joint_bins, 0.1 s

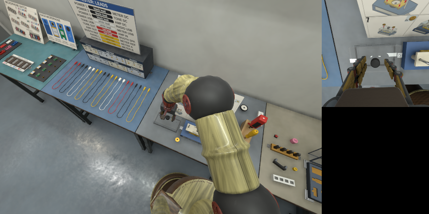R joints -52 26 39 86 0 29 38, 376 444 86, 0 0 -100, 24 -97 0, 61. Torso joints 314. Base. Camera 28 238 986, 38 29 -88, 61 -79 0

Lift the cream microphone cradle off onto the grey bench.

128 128 128 128 128 128 128 134 128 128 128 128
